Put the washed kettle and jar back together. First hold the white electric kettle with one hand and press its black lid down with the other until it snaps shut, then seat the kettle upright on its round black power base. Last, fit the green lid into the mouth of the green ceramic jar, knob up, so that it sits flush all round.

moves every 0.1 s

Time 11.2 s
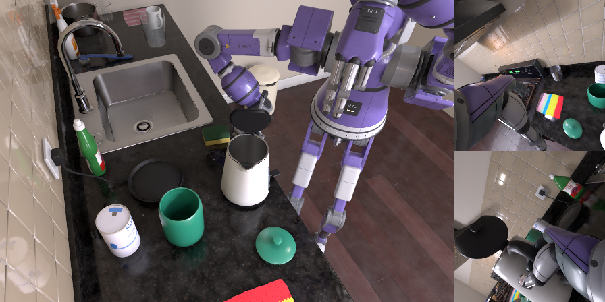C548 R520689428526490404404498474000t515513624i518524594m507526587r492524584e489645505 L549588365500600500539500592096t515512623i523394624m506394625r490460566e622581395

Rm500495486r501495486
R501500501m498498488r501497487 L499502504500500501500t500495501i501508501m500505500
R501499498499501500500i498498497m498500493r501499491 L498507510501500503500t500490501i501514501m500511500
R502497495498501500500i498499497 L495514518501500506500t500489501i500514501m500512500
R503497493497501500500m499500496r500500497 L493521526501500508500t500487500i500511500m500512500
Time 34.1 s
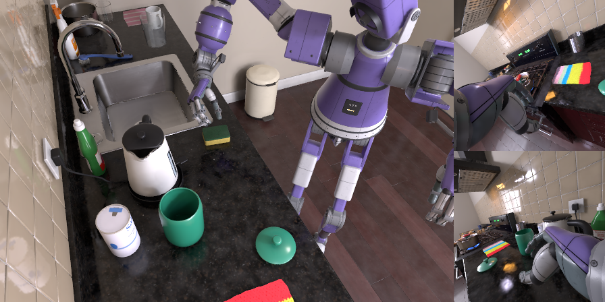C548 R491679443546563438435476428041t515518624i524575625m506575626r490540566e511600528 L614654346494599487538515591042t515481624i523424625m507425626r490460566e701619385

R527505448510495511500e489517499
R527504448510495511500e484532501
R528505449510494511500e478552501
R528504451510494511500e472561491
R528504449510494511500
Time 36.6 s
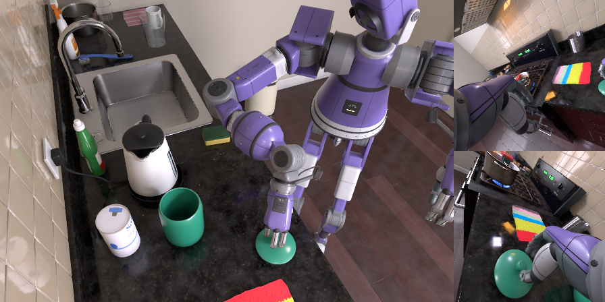C548 R536705357500600500474500403036t515522624i524574625m506573625r490540566e497656442 L614654346494599487538514591042t515481624i523424625m507425626r490460566e701619385

R500517501t500506499i500498500m500497499
R500515500t500498500i500499500m500501500
R500513500t500498500
R500512500
R500510500
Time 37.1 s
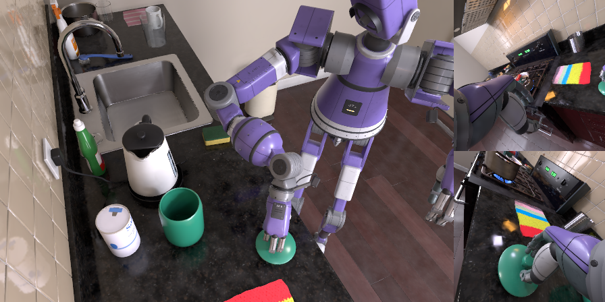C548 R536712358500600500474500403037t515521624i524573625m506574625r490540566e498659443 L614654346494599487538514591042t515481624i523424625m507425626r490460566e701619385

R501507500
hold
R500500500
hold
Rt500502500i500498500m500498500
Rt500505500i500496500m500496500
Ri500496500m500496500
Rt500504500i500496500m500496500
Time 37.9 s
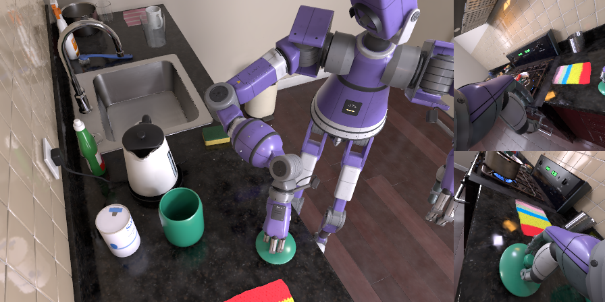C548 R537713358500600500474500403030t515525624i524570625m506570625r490540566e498660443 L614654346494599487538514591042t515481624i523424625m507425626r490460566e701619385

Rt500504500i500496500m500496500
Ri500496500m500496500
Rt500504500i500496500m500496500
Rt500504500i500496500m500496500
Rt500504500i500496500m500496500
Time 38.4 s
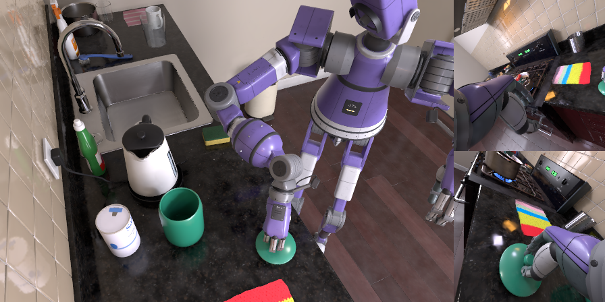C548 R537713358500600500474500403019t515530624i524564625m506564625r490540566e498660443 L614654346494599487538514591042t515481624i523424625m507425626r490460566e701619385

Rt500504500i500496500m500496500
Rt500499500i500501500m500495500
Rt500503499i500499499m500499499
Rt501509498i499496499m500498499r500501499
Rt501514496i499494498m500497498r500500497
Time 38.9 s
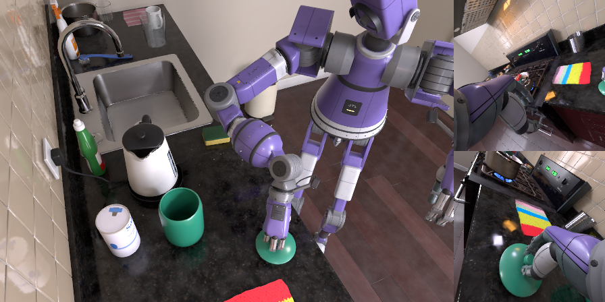C548 R537714358500600500474500403015t515531624i524562625m506562625r490540565e498660443 L614654346494599487538514591042t515481624i523424625m507425626r490460566e701619385

Rt501510497i499495499r500500497
Ri499494499m500495498r500500497
Rt500507498r500500497
hold
Rt500508498r500500497
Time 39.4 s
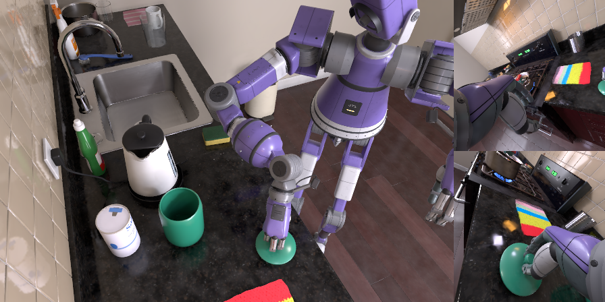C548 R537714358500600500474500403012t515534624i524561626m506561625r490540561e498660443 L614654346494599487538514591042t515481624i523424625m507425626r490460566e701619385

R500498500t500509498m500495498
R500490500r500501497
R499480500t501510497i499494498
R497470501r500501498
R494464501500501500500t501510497m500495498r500501499
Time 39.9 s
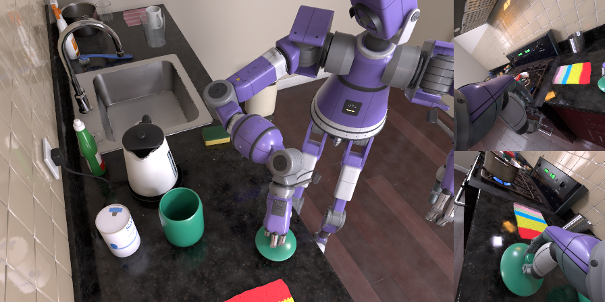C548 R536706358500600500474500403010t515535624i523560625m506561625r490541557e497657443 L614654346494599487538514591042t515481624i523424625m507425626r490460566e701619385

R490458502500502500500t501510496i499495498m500494497r500501499
R485457503500502500500t500510497r500502499
R480456503500503500500i500497499m499492496
R478456504501503500500i500499500
R475456504501503500500
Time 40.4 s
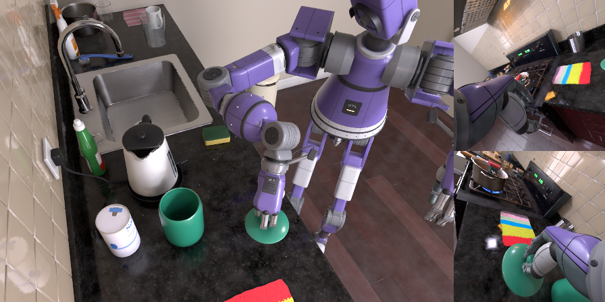C548 R527683359500600500469500405008t517536623i523557624m506562625r490544556e493646446 L614654346494599487538514591042t515481624i523424625m507425626r490460566e701619385

R474460505500504500500
R468470506500506500500t498508497m500491496
R464481506500507500500
R461491506500507500500
R461498507500508500500
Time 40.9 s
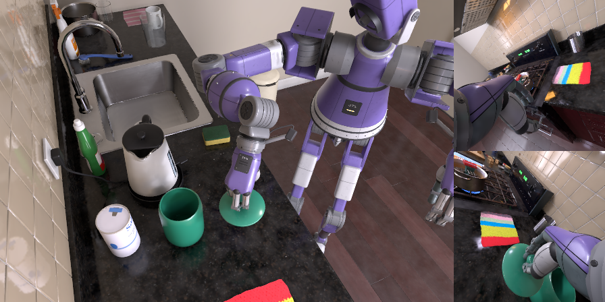C548 R510670363500600500460500408008t516536623i523557624m506562625r490544555e490640452 L614654346494599487538514591042t515481624i523424625m507425626r490460566e701619385

R461501507500508500500
R462502506500508501500
R462502507500508501500
R463502507500508500500
R462501507500508500500
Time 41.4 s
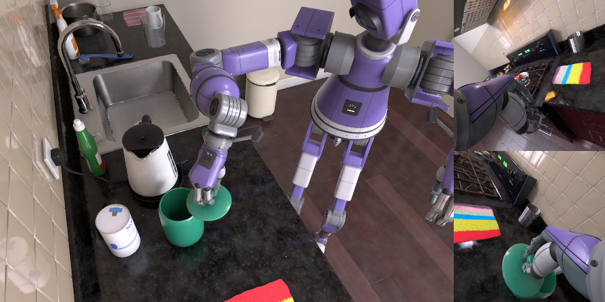C548 R489671367500600500447500415008t516536623i523557624m506562625r490544555e487640460 L614654346494599487538514591042t515481624i523424625m507425626r490460566e701619385

R463502506500508501500
R465503506500507501500t497508498m500490496
R471505505500506500500
R477506504500505500500
R485506503
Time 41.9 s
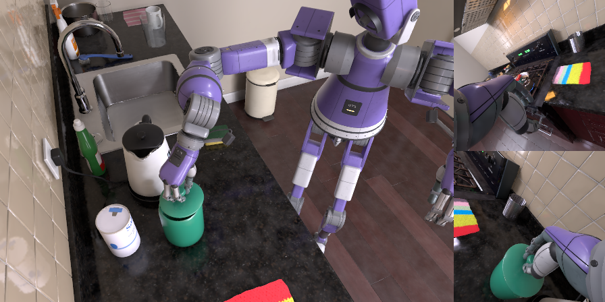C548 R473673370500600500437500423009t515536623i523557624m506562625r490544555e486640463 L614654346494599487538514591042t515481624i523424625m507425626r490460566e701619385

R492503502500501501500
hold
hold
hold
hold
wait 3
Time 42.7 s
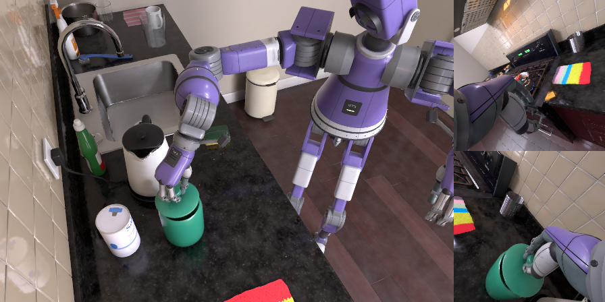C548 R471674370500600500436500423009t515536623i523557624m506562625r490544555e486640463 L614654346494599487538514591042t515481624i523424625m507425626r490460566e701619385

R503503499500500501500
R505507498500500502500
R505509498500500502500t499509497m499489495
R503507499500500502500
R501506500
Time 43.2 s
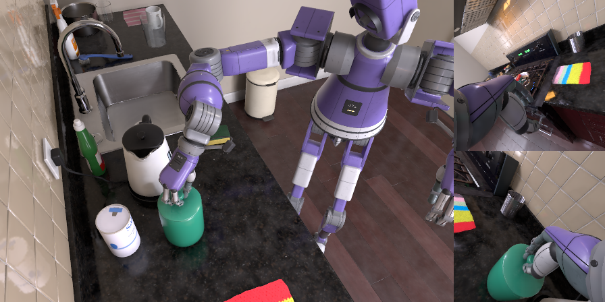C548 R472678369496600500436498423008t515536623i523557624m505562625r490544555e486642463 L614654346494599487538514591042t515481624i523424625m507425626r490460566e701619385

R500505500
R500504500
R500504500
hold
R500502500
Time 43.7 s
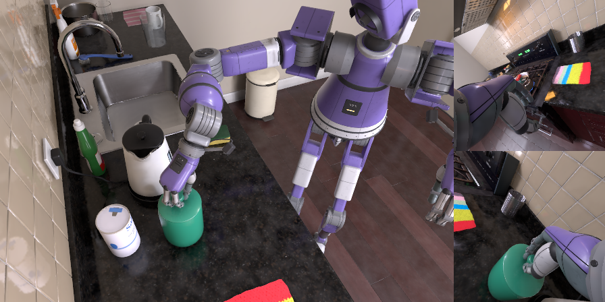C548 R472679369496600500436498423008t515536623i523557624m505562625r490544555e486642463 L614654346494599487538514591042t515481624i523424625m507425626r490460566e701619385

hold
hold
Rt499507498
Rt499505498m501492496
R501501500t500502500i500499500m500497499
R501500500t500499500i500501500m500501500
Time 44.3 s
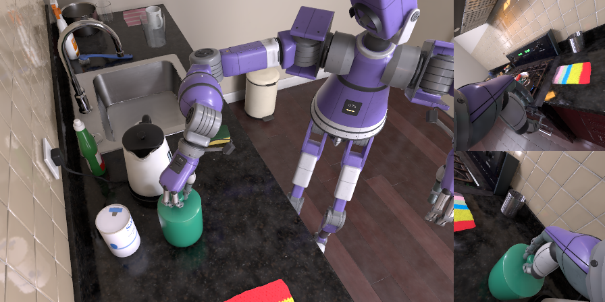C548 R472679369496600500436498423009t515536623i523557624m505563625r490544555e487642463 L614654346494599487538514591042t515481624i523424625m507425626r490460566e701619385

R501499500i500502500m499501500
Rt500498500i500502500m500502500
Rt500497500i500503500m500502500
Rt500493500i500507500m500505499r500499502
R500498500t500487501i500513501m501510499r500499505
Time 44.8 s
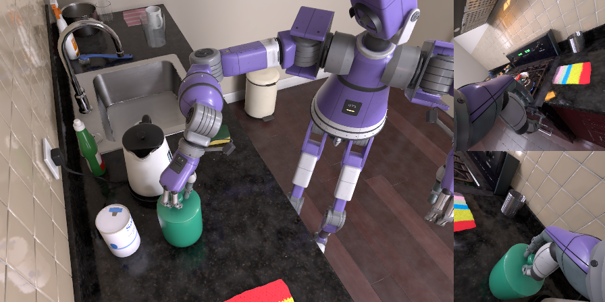C548 R472679369496600500436498423020t515531623i523564624m505569625r490543557e487642463 L614654346494599487538514591042t515481624i523424625m507425626r490460566e701619385

R500498500t500483501i500517501m501517499r500499505
Rt500486501m501512500r500499505
R500499500m501504500r500499505
R500498500m500498500r500499504
R500496500r500499503
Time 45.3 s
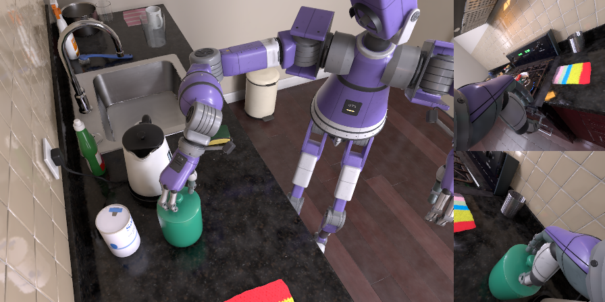C548 R472678369496600500436498423049t515515625i523578625m506580625r490541565e486642463 L614654346494599487538514591042t515481624i523424625m507425626r490460566e701619385

R501489501r500499502
R503480504m500499500
R511474514
R519472524i500501500
R524474532e495488525
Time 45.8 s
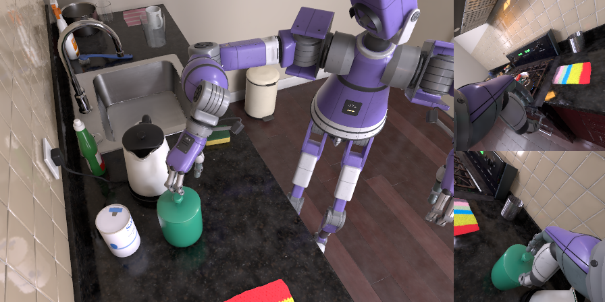C548 R478666376496600500436497423049t515514625i523579625m506579625r490540566e486638467 L614654346494599487538514591042t515481624i523424625m507425626r490460566e701619385

R526478533
R521484527
R515490518
R508495510
hold
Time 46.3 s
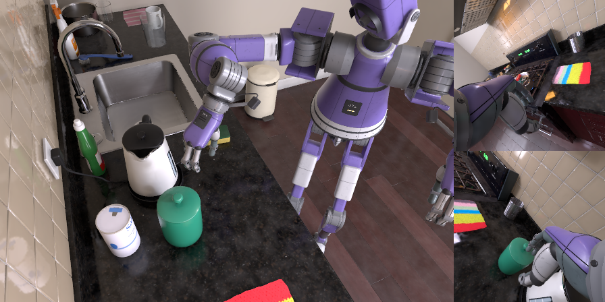C548 R486660387496600500436498423050t515514625i523579625m506579625r490540566e484635475 L614654346494599487538514591042t515481624i523424625m507425626r490460566e701620385

hold
hold
hold
hold
hold
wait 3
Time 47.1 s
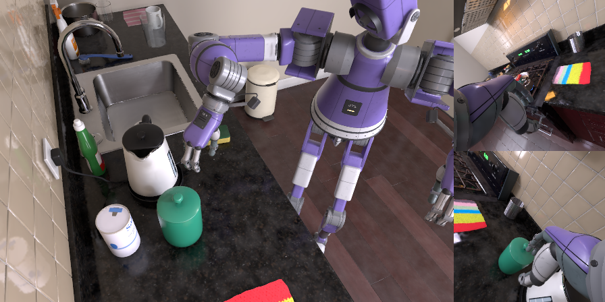C548 R486660387496600500436498423050t515514625i523579625m506579625r490540566e484635475 L614654346494599487538514591042t515481624i523424625m507425626r490460566e701620385

hold
hold
hold
hold
hold
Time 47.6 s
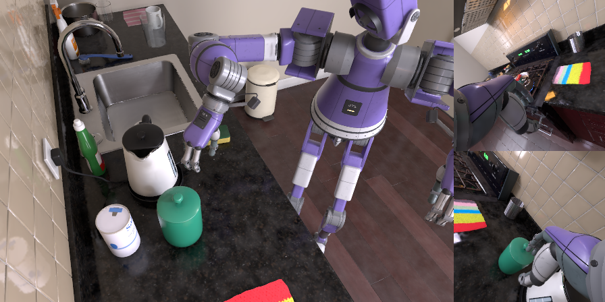C548 R486660387496600500436498423050t515514625i523579625m506579625r490540566e484635475 L614654346494599487538514591042t515481624i523424625m507425626r490460566e701620385

done
